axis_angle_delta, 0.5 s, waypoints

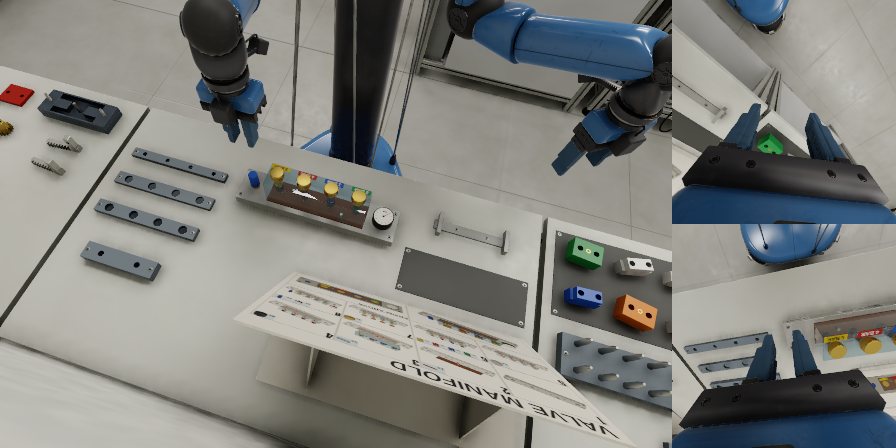R 394 -103 966, 1 0 -100, -1 100 0, 25. L 249 494 966, 0 0 -100, -57 82 0, 64. Base. Camera 783 180 1534, -43 -11 -90, -30 95 3

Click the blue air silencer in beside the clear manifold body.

right position: -4.4 -8.1 0.5; rotation: -0.69 0.72 -0.10 0.6; gripper: 7.0
left position: 0.0 0.0 0.0; rotation: 0.78 -0.62 0.05 0.1
base: 0.0 0.0 0.0
